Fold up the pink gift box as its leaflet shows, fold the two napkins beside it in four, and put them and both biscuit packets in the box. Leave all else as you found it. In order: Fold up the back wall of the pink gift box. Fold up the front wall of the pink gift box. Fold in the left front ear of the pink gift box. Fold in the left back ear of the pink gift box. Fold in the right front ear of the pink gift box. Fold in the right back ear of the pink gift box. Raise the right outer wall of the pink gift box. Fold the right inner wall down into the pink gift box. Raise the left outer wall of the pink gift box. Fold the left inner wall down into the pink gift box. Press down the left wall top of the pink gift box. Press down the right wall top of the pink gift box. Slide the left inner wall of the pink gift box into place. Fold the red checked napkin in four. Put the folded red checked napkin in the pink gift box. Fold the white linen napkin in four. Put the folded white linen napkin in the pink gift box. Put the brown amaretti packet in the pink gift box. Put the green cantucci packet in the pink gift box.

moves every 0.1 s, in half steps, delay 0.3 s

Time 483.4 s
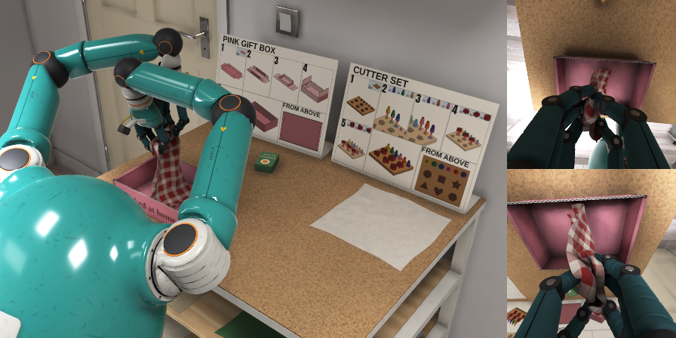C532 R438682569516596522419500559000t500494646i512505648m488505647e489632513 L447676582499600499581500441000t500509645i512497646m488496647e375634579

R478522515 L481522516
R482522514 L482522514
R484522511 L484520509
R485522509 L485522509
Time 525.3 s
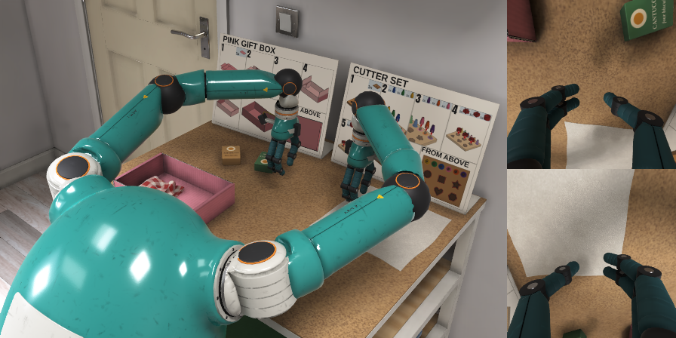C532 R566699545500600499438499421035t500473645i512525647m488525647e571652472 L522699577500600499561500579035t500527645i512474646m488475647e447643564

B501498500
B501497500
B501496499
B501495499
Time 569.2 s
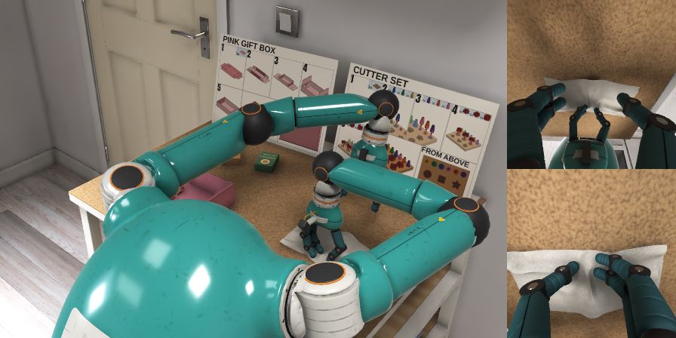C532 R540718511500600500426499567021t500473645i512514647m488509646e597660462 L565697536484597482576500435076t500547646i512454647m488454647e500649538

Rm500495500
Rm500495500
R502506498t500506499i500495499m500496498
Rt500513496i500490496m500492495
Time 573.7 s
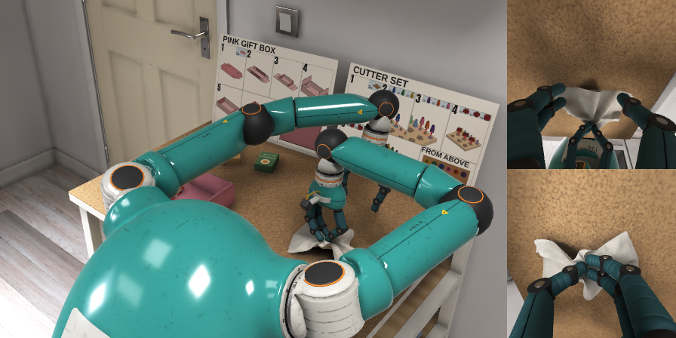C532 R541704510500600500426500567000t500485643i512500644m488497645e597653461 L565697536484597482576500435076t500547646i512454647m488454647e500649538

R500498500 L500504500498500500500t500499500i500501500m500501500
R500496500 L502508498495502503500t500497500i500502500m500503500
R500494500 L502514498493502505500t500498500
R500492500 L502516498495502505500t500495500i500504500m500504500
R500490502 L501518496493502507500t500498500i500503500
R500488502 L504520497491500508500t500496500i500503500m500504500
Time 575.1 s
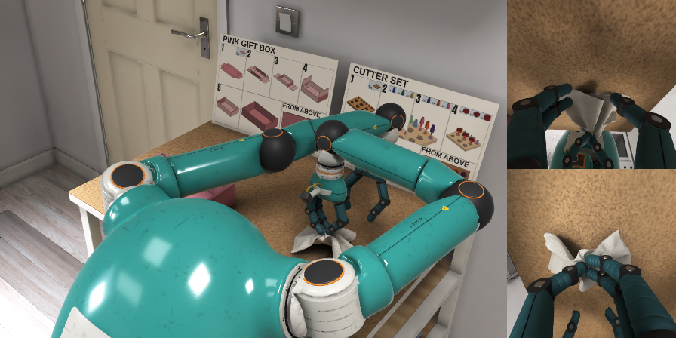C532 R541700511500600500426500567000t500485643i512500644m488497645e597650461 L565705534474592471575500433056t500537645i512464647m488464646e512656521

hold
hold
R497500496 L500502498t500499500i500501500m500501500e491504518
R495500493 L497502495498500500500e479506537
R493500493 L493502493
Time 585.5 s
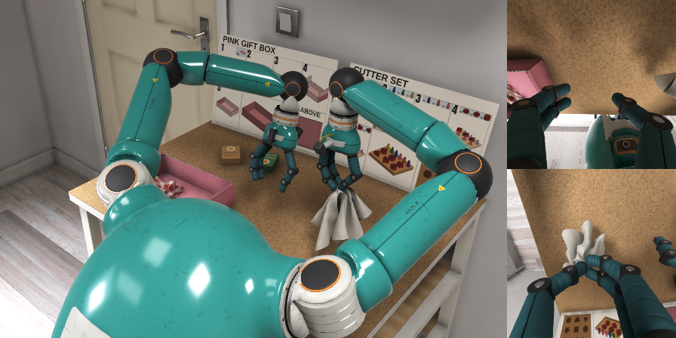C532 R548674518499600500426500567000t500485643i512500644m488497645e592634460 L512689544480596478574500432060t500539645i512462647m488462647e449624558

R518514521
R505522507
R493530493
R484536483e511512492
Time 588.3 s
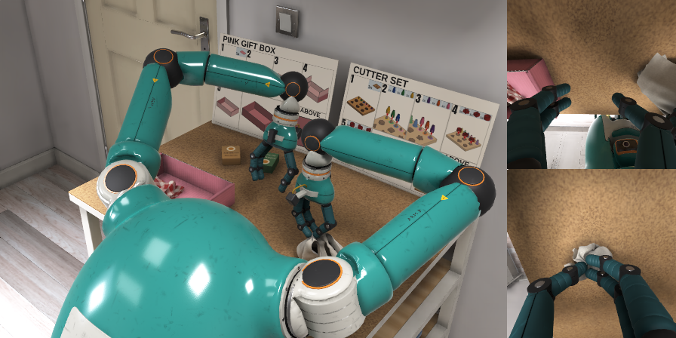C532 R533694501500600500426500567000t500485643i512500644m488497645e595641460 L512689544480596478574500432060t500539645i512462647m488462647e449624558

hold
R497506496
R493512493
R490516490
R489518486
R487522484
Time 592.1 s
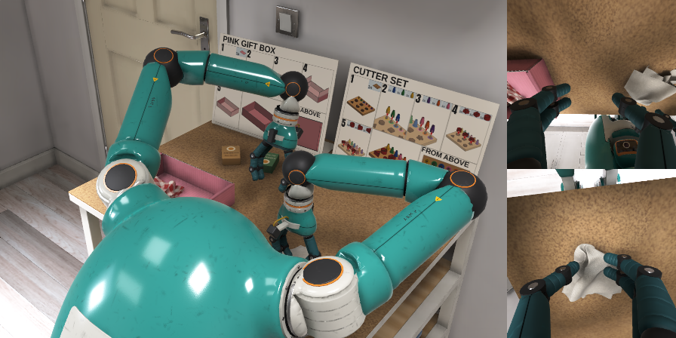C532 R523706490500600500426500567035t500473645i512526647m488525647e594646464 L512689544480596478574500432060t500539645i512462647m488462647e449624558

R509492496500478500500
R511490494500476500500
R513490493500474500500t500501500i500499500m500499500
R515492493500472500500
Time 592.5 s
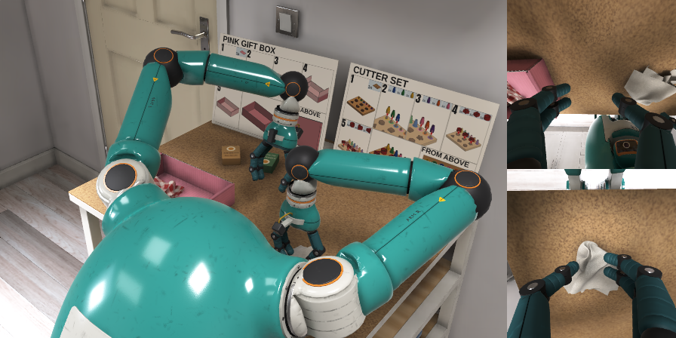C532 R525703489500600500419500559036t500473645i512526647m488526647e595645462 L512689544480596478574500432060t500539645i512462647m488462647e449624558

R519492492500472500500
R521492492500470498500
R521492492500468500500
R523492491500466500500
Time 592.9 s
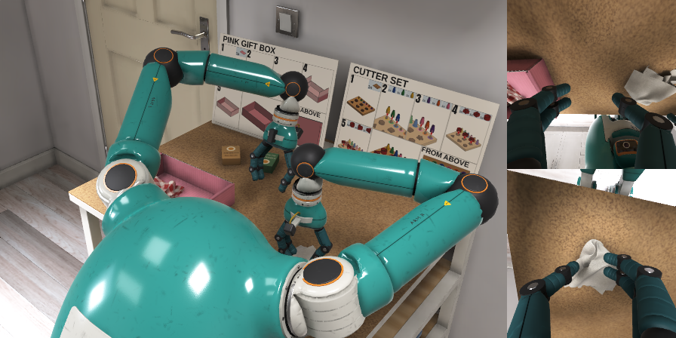C532 R528701488500600500409499542035t500474645i512525647m488525647e597645459 L512689544480596478574500432060t500539645i512462647m488462647e449624558

R527494491500466500500t500501500i500499500m500499500 L502500500500498500500t500499500
R527494493500466500500 L505502495502494500500i500501500m500501500
R527496493500466500500 L508504490504492499500m500501500
R527496493500464500500e513500471 L510504490504490499500t500496500i500503500m500503500
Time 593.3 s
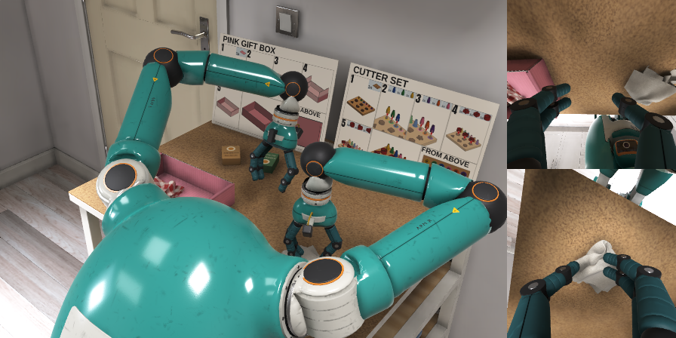C532 R532699486500600500402500519034t500474645i512525647m488525647e600646454 L512689544480596478574500432060t500539645i512462647m488462647e449624558

R527498493500462500500 L512506487504486499500t500498500
R527498493500462500500 L513506485504484499500t500495500i500504500m500504500
R525500493500462500500 L515506485505484497500t500498500m500502500
R523500493500464500500 L517508482505482497500t500496500i500503500m500503500
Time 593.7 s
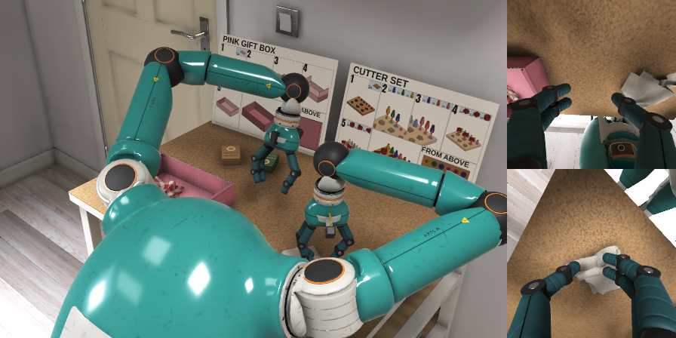C532 R538698484500600500400500492032t500475645i512524647m488524647e604647448 L513690543482596479577501437058t500538645i512463647m488463647e450623558

R524500495500464498500t500501500i500499500m500499500 L518508480506480499500t500499500i500503500
R526500497500464498500 L520510478508478498500t500496500m500503500
R524500499500466500500 L522512475508476498500t500498500i500503500m500503500
R524500499500468500500 L521514473508474498500t500495499i500504499m500504499
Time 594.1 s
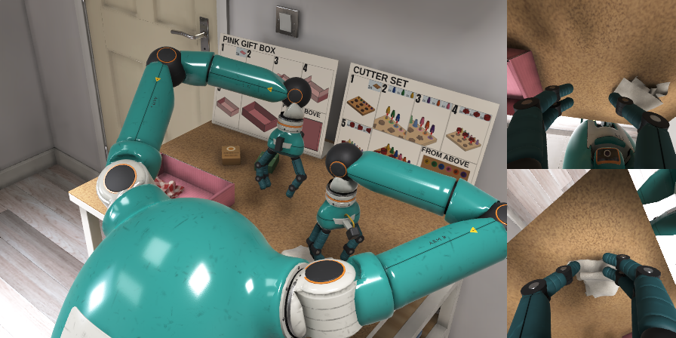C532 R544698483499600500406500465032t500475645i512524647m488524647e606649442 L517692539486597480585502447051t500534646i512466647m488466647e451623557

R524500499500468500500t500501500i500499500 L523514473508474498500t500498500i500503500m500503500e520484486
R522500500500468500500 L523514473509472496500t500496500i500503500m500503500
R522500500500470500500 L525514471509472496500t500492498i500506499m500506499
R520500500502472500500 L523516471508472498500t500498500i500501500m500501500
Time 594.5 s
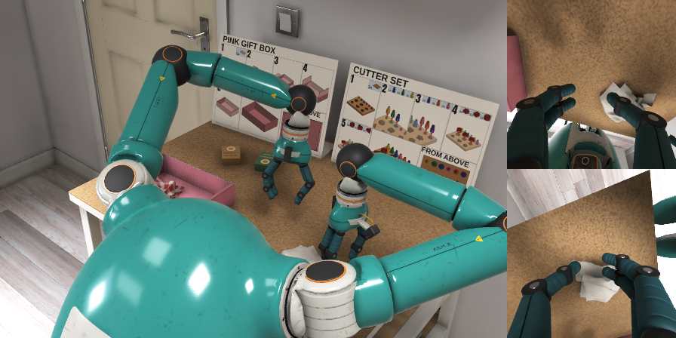C532 R549698482500600500419500442031t500476645i512523647m488523646e608650437 L521694534490598484593504464044t500531645i512469647m488469646e455621555

R518500500502474500500e504498481 L523516471508472498500t500494499i500505499m500505499
R518500500500476500500 L521516473507474496500t500502501i500501501m500501501
R516500501500478500500 L519514474507476496500t500498500i500502500m500502500
R515502501500480500500 L518514476508478498500t500501501i500501501m500501501
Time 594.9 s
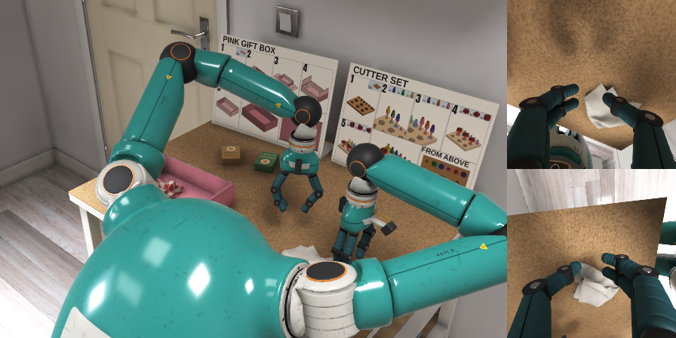C532 R554698482500600500434500425029t500476645i512522647m488523646e609652433 L527698528494599489599504484034t500524644i512474646m488474646e460618552

R515500503500480500500 L516512476508480498500t500497500i500502500m500502500
R515500501500482500500 L514512479506482499500t500500501
R515500501500482500500 L513512481506482499500t500497499i500503499m500503499
R513500502500484500500m500499500 L511512484504484499500t500500501i500502500m500502500
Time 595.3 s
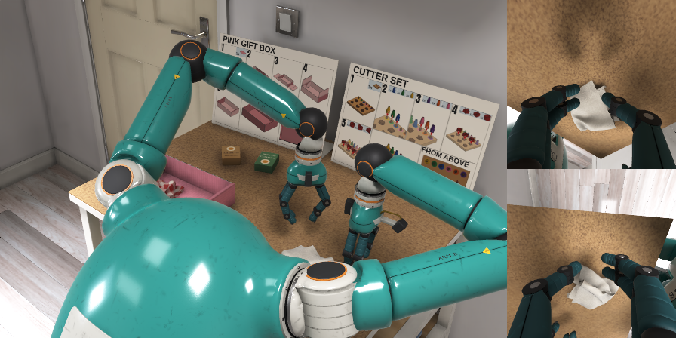C532 R558698482500600500448500414029t500477645i512522647m488523646e610652430 L531701522498600494600502503031t500524645i512476646m488476646e466616548

R513500502500484500500 L509510486504488497500t500497499i500502500m500502500
R513500502500486500500 L510508488504488497500t500500501
R511500502500488500500 L508506488504490499500
R506500501500492500500 L505504493502494500500t500501500
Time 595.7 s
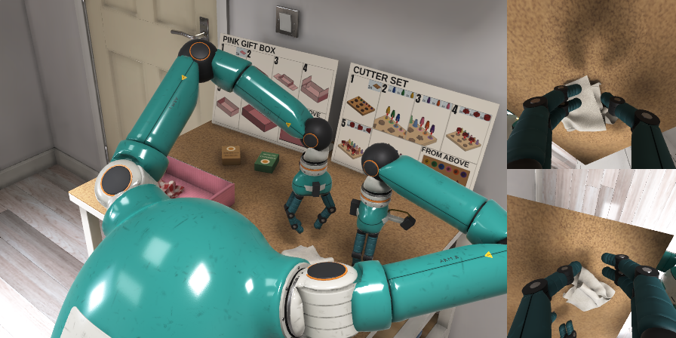C532 R561698483500600500460500408029t500477645i512522647m488523646e611653428 L534704518499600498599501517027t500522645i512478646m488478646e471614544

hold
hold
hold
L489508496500486500500t500501500i500499500m500499500e496512511
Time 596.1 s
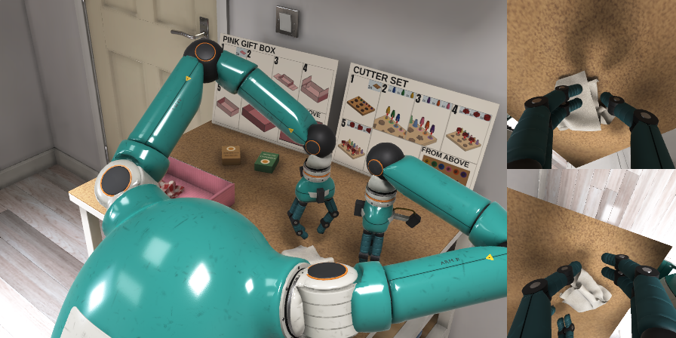C532 R563698483500600500469500405029t500477645i512522647m488522646e611653427 L536705516500600500597500523026t500522646i512479646m488479646e474613542

L478518492500470502500e493518518
L472524491500464500500
L469526490500464500500
L472528491500472500500
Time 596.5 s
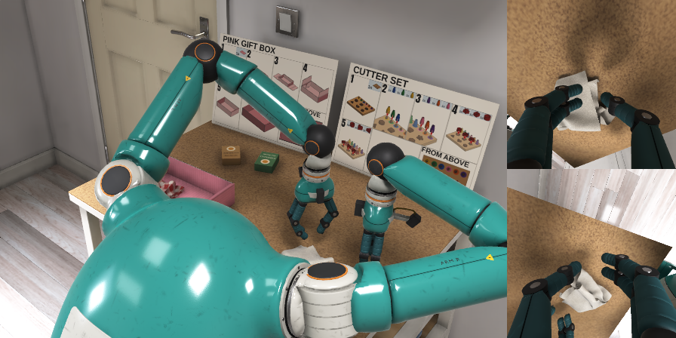C532 R563698483500600500469500405029t500477645i512522647m488522646e611653427 L535706516500600500596500528026t500522645i512479646m488479646e473614543

L478528492500480500500e500510508
L487526496e503522514
L496524499500496502500e507524513
L500516500
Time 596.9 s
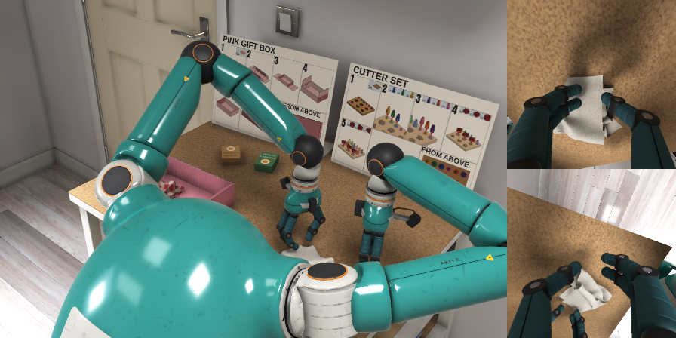C532 R563698483500600500469500405029t500477645i512522647m488522646e611653427 L529711514500600500586500550028t500523645i512478646m488478646e472615544

L500510500500500500500
L500506500
hold
hold
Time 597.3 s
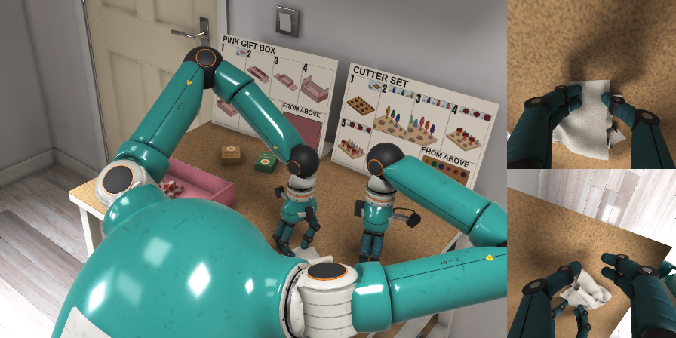C532 R563698483500600500469500405029t500477645i512522647m488522646e611654427 L527716513500600500584500555028t500523645i512478646m488478646e473619547

hold
L500502500
L500510500
L500514500
L500510500
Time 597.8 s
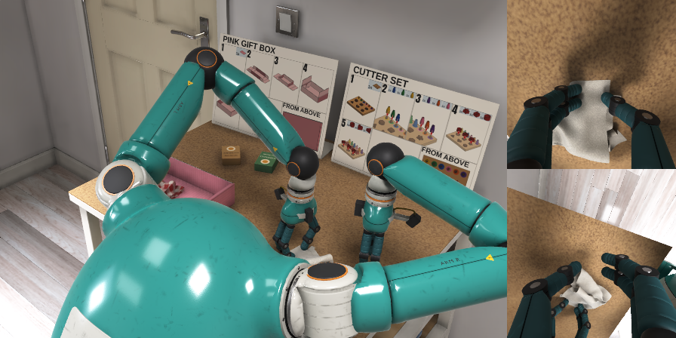C532 R563698483500600500469500405029t500477645i512522647m488522646e611653427 L527717513500600500584500555028t500523645i512478646m488478646e473619547

hold
Lt500499500i500501500m500501500
Lt500495499i500504499m500504499
Lt500493498i500506499m500505499
Lm500505499
Lt500496499
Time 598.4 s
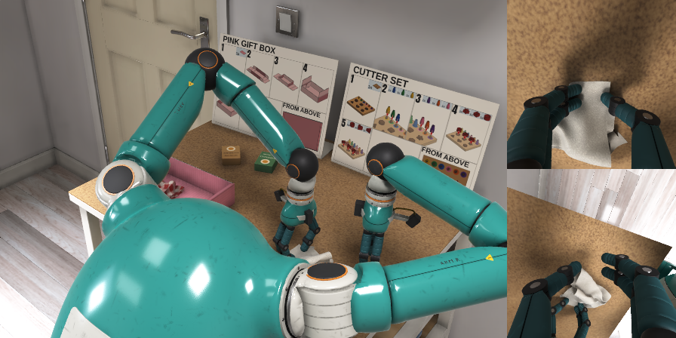C532 R563698483500600500469500405029t500477645i512522647m488522646e611653427 L527718513500600500584500555027t500522645i512478646m488478646e474620547

Lt500499501i500501500m500502500
L500506500t500501501i500499500m500501500
Li500498501m500500501
Lt500502502
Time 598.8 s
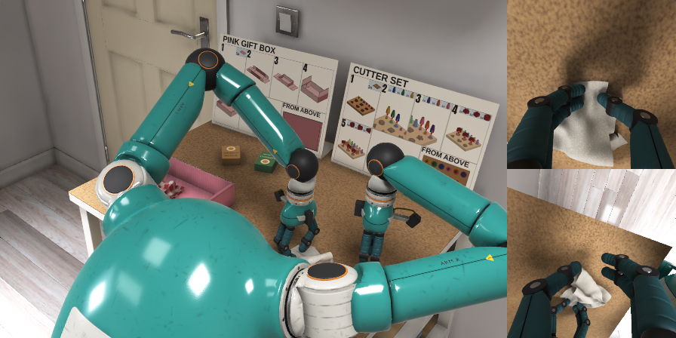C532 R563698483500600500469500405029t500477645i512522647m488522646e611654427 L527719513500600500584500555017t500516643i512484645m488482645e474620547

Lt500503502m500500501
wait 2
Lt500499500i500502500m500503500
Lt500493498i500507498m500507498
Lt500487495i500511496m500512496
L500506500t500487495i500511496m500513496
Lt500490496i500508497m500510497
L500502500i500506499m500507499
L500504500t500495499
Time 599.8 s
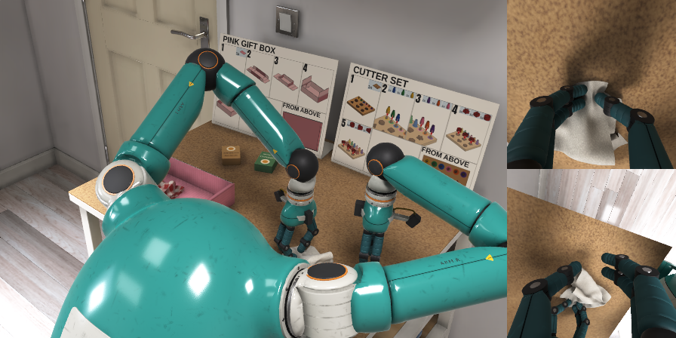C532 R563698483500600500469500405029t500477645i512522647m488522646e611654427 L527719513500600500584500555007t500511642i512488644m488486645e474620547

L500506500i500506499m500506499
Lt500493498m500506498
Li500506498m500507498
Lt500492497i500507498
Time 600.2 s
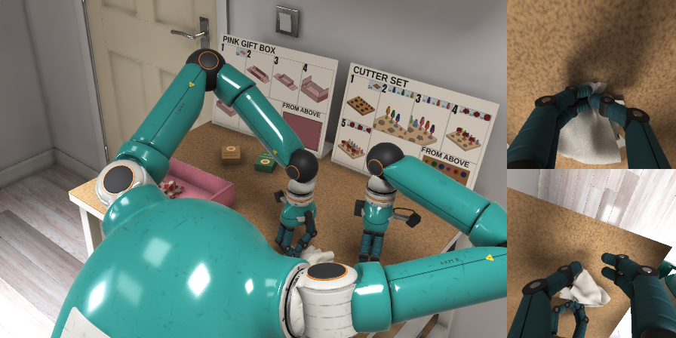C532 R563698483500600500469500405029t500477645i512522647m488522646e611653427 L527719513500600500584500555000t500505641i512493643m488492643e474620547

Lm500508498
hold
L500506500t500492496i500508497m500508497
Lt500491496
Lm500508497
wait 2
L502496500i500508497
L502488502m500509497
L500486502t500491496
L498486500i500509497
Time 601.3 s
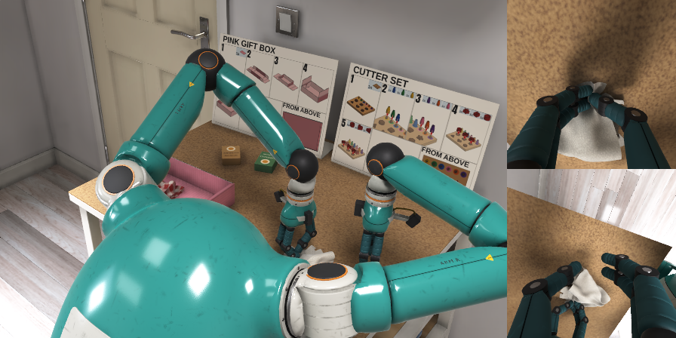C532 R563698483500600500469500405029t500477645i512522647m488522646e611654427 L527719513500600500584500555000t500505642i512494644m488493644e474620547

L496484503t500490495i500509496m500509496
L497482505
L495480505
L495480507
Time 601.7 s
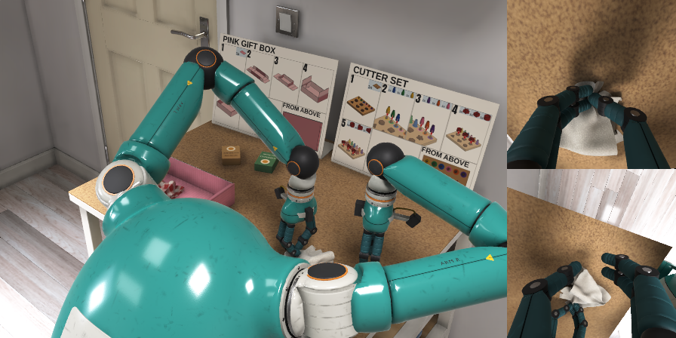C532 R563698483500600500469500405029t500477645i512522647m488522646e611653427 L527716513500600500584500555000t500504642i512494645m488494645e473619547

L494482509
L494484509
L493488507
L493490507
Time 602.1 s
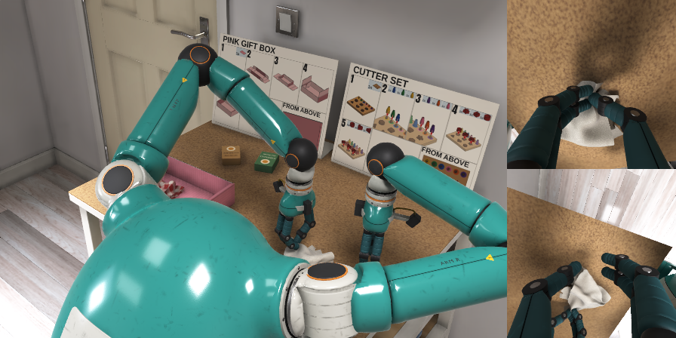C532 R563698483500600500469500405029t500477645i512522647m488522646e611653427 L526712514500600500584500555000t500505642i512494645m488494645e470617548

hold
hold
hold
hold
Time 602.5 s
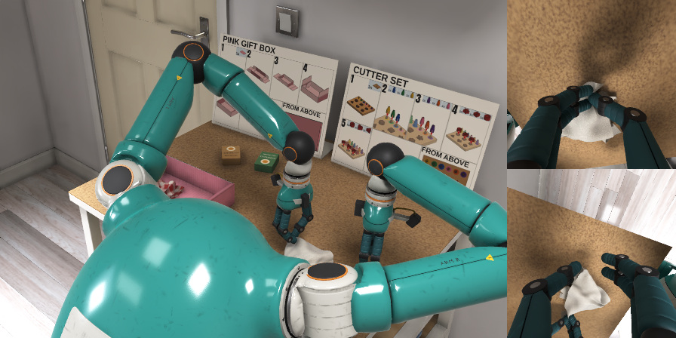C532 R563698483500600500469500405029t500477645i512522647m488522646e611653427 L525709516500600500584500555000t500505642i512494645m488494645e466616548

L497500505500498500500
L492502510500496500500
L489502515500494500500
L487500517500492500500
L485500519500490500500
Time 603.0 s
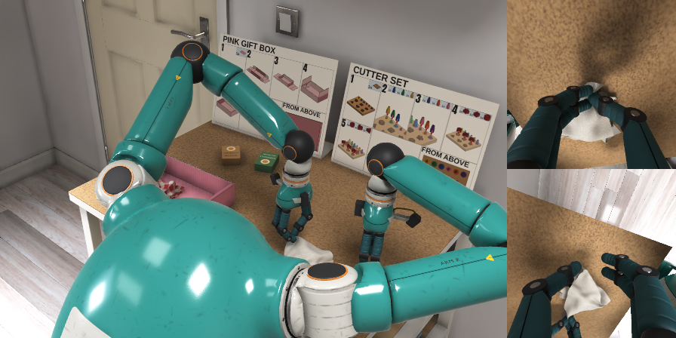C532 R563698483500600500469500405029t500477645i512522647m488522646e611653427 L524709517500600500583500555000t500505642i512494645m488494645e466616549

L484502522500490500500
L480502524500490500500
L479502527500488500500
L477502529500486500500e467516519
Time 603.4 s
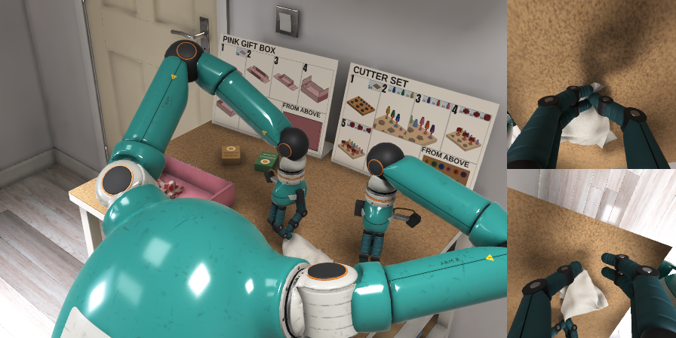C532 R563698483500600500469500405029t500477645i512522647m488522646e611653427 L522709520500600500580500560000t500505642i512494645m488494645e462616550

L477502529500486500500e467518519
L477504529500488500500
L477502529500488502500
L480502524500488502500
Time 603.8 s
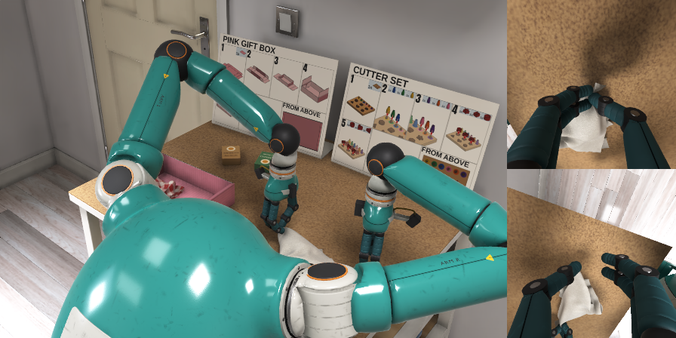C532 R563698483500600500469500405029t500477645i512522647m488522646e611653427 L517710526500600500574500567000t500505642i512494645m488494645e455618553

L482502522500490500500
L484502520500492500500
L487502517500492500500
L489502516500492500500
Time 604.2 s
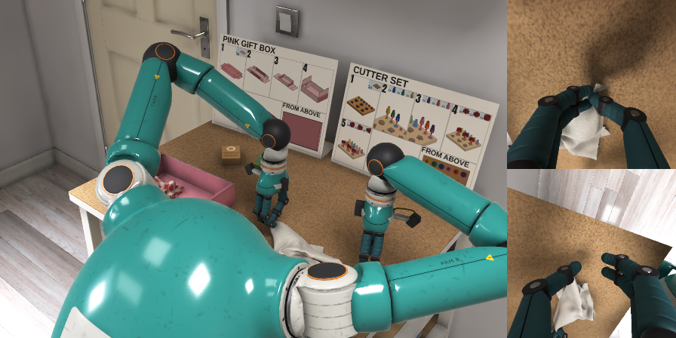C532 R563698483500600500469500405029t500477645i512522647m488522646e611653427 L512710532500600500568500574000t500505642i512494645m488494645e449620556

L490500512500494500500
L493500507
L498500502
hold
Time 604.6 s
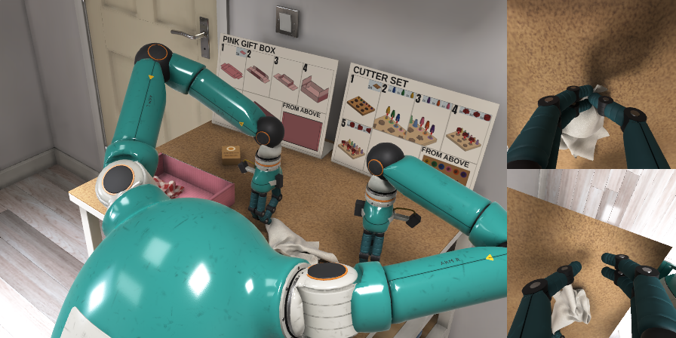C532 R563698483500600500469500405029t500477645i512522647m488522646e611653427 L509710536500600500563500578000t500504642i512494645m488494645e444621557

hold
hold
Rm500501500
R498498500502500502500 L504492497
R498496502503502505500t500499500i500501500 L505484495
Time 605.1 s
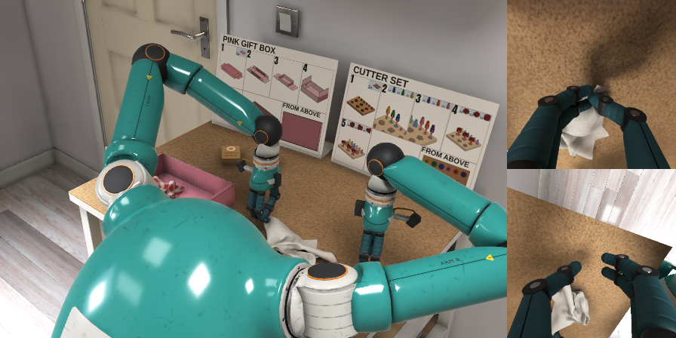C532 R563698483500600500469500405029t500477645i512522647m488522646e611653427 L508710537500600500562500578000t500504642i512494645m488494645e443621557

R498494502504504507500m500501500 L507480495
R499494504506504509500t500498500i500502500m500502500 L509480494
R499494504506504509500 L509478494
R498492502506504509500t500498500i500502500m500502500 L509476494
R499492504506504509500i500502500 L509474494
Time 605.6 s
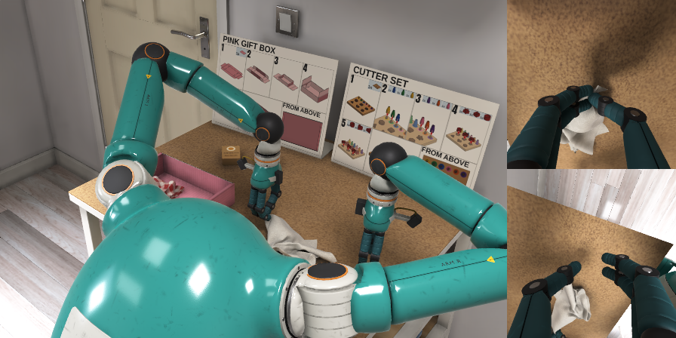C532 R563697484497600502468500405030t500476645i512523647m488523646e611653426 L509708536500600500562500578000t500504642i512494645m488494645e443620556

R499494504506504509500t500497500i500503500m500502500 L511472494
R497492507507504513500t500498500m500502500 L511468494
R495492507507506513500t500497500i500503500m500503500 L511466492e502500500
R495494507509506513500 L509464492
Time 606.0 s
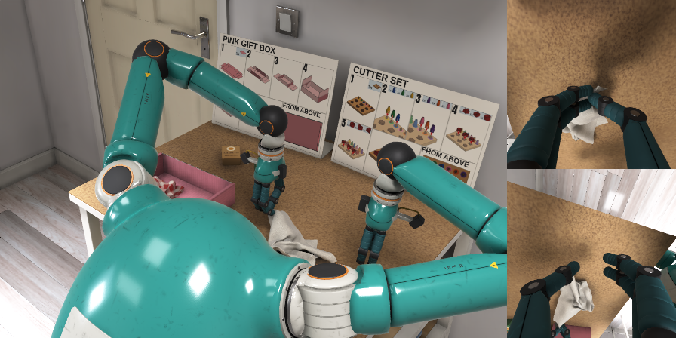C532 R562695485490599506465502406034t500474645i512525647m488525647e611654422 L511703535500600500562500578000t500505642i512494645m488494645e444618555

R495494507509506515500t500497500i500503500m500503500 L509462494e500500500
R495494507509506516500 L509456492e500496498
R494492509509506516500t500496500i500504500m500504500 L507456495e500498498
R492494512509508516500t500497500i500503500e499498476 L507454495e500500500
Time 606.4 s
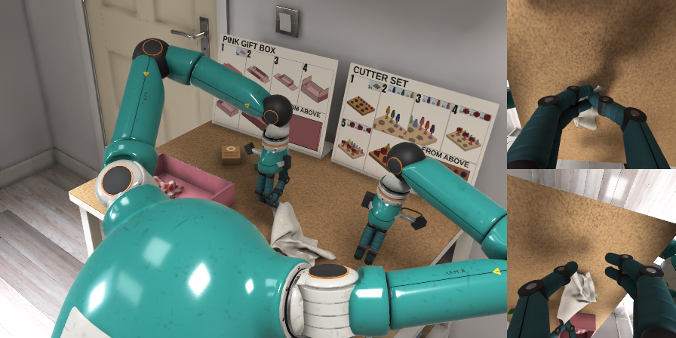C532 R561694486481597512461504408040t500471645i512528647m488528647e612654418 L513695533500600500562500578000t500505642i512494645m488494645e444617554

R494496511509508516500t500496500i500504500m500504500 L505452495e502504502
R492496512510508518500 L505450495e502496498
R492498512512508518500t500496500i500504500m500504500 L505450495e503490493
R492498512512508518500 L507448495e505492495
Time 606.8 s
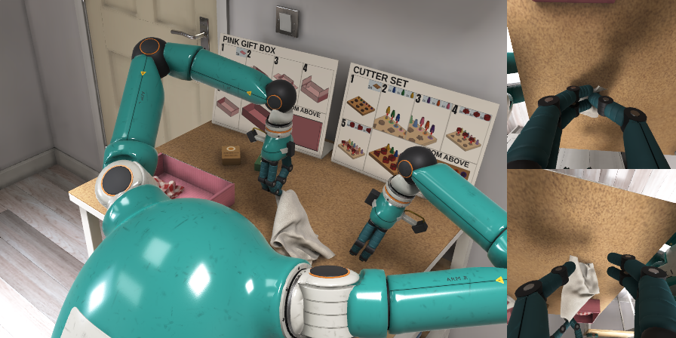C532 R559692488470593520456505410047t500467645i512532647m488531647e612654413 L515685532500600500562500578000t500505642i512494645m488494645e444617554

R490500512510506518500t500496500i500504500m500504500 L505450493e508498498
R491502514510506518500 L505452495e507494495
R491502514512508518500t500497500i500504500m500504500 L505450495
R490502512512508518500 L503450495
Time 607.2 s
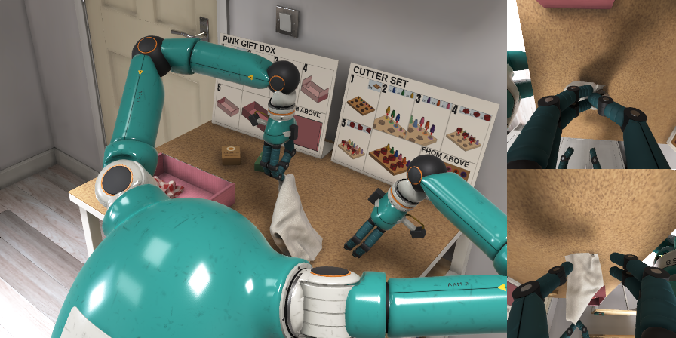C532 R557692491459587529450505414055t500464645i512535647m488535647e612655407 L516674531500600499562500578000t500504642i512494645m488494645e444615553

R488502513509508516500t500497500i500503500m500503500 L503452495
R489506515509506516500 L504456497
R489506515509506515500t500497500i500503500m500503500 L502458498
R490504512509506515500 L502460498
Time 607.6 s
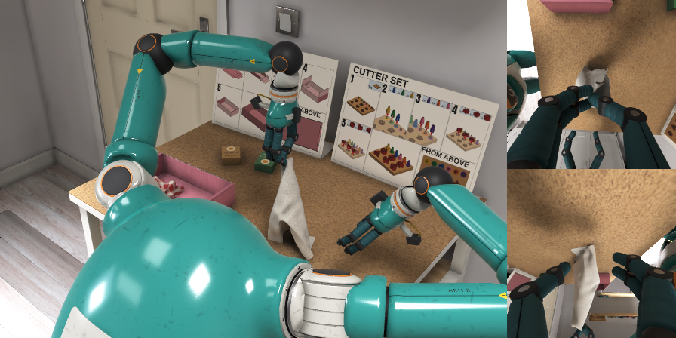C532 R555692494449578538445504417062t500460645i512539647m488539647e611657403 L517663529500600499562500578000t500504642i512494645m488494645e446613552

R490504512509506513500t500497500i500503500m500503500 L502462498
R490504510506506511500 L502468498
R490504510506504511500t500498500i500502500m500502500 L502468498
R492504510506504511500m500502500 L500470498
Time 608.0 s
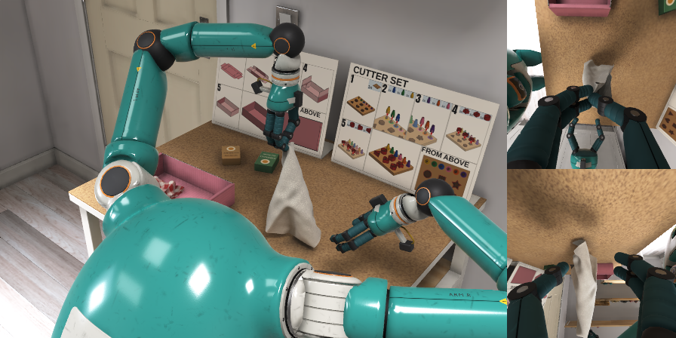C532 R552692497443569545441503420067t500457645i512542647m488541647e611660401 L517654529500600499562500578000t500504642i512494645m488494645e447610550

R492506510506504509500t500498500i500502500m500502500 L500472498
R492504510506504509500 L500476498
R493504507504504507500t500498500i500502500m500502500 L500476498
R493504507504504507500 L500478500
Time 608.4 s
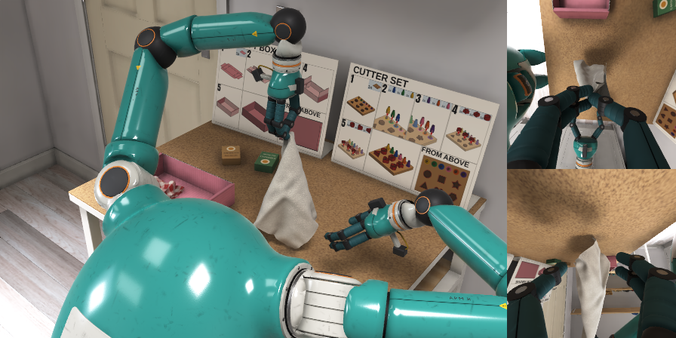C532 R550693500439561550438502422071t500455645i512544647m488544647e611662400 L517647528500600499562501578000t500504642i512494645m488494645e448608548

R493506507504502507500 L500480500
L500488500
hold
hold
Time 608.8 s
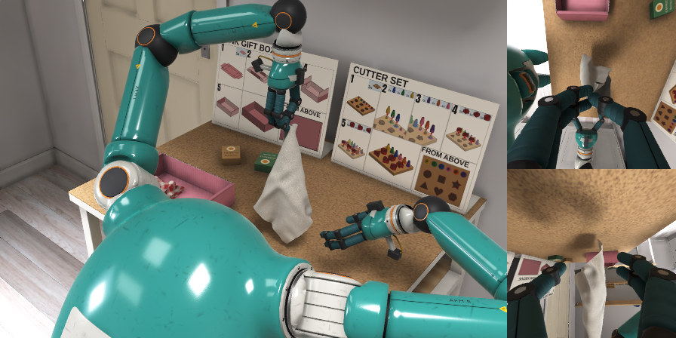C532 R548694502437556554435500424075t500453645i512545647m488545647e611665400 L517641528500600499562501578000t500504642i512494645m488494645e448607546

hold
hold
hold
hold
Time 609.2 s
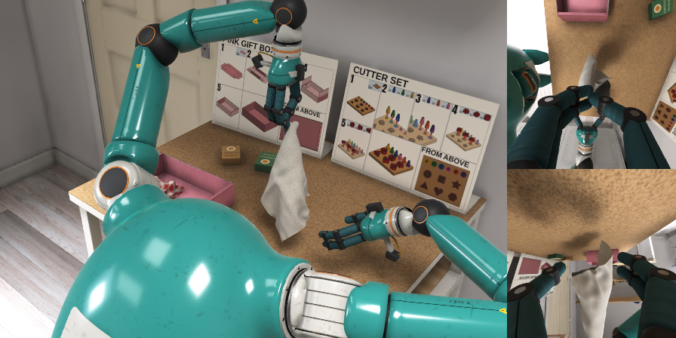C532 R548694502436554554435500424075t500453645i512546647m488546647e611666400 L517640528500600499562501578000t500504642i512494645m488494645e449606546

hold
hold
hold
hold
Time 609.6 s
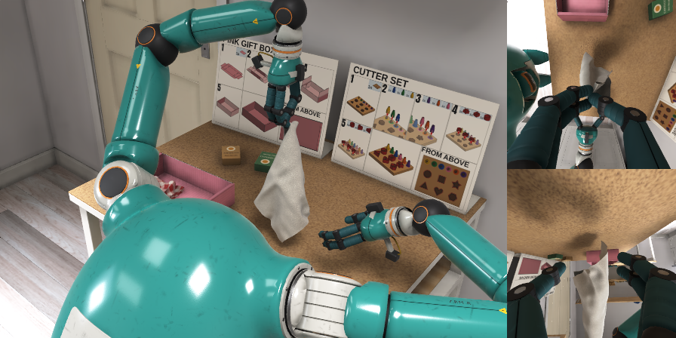C532 R548694502436554554435500424075t500453645i512546647m488546647e611666400 L517640528500600499562501578000t500504642i512494645m488494645e449606546

hold
hold
hold
hold
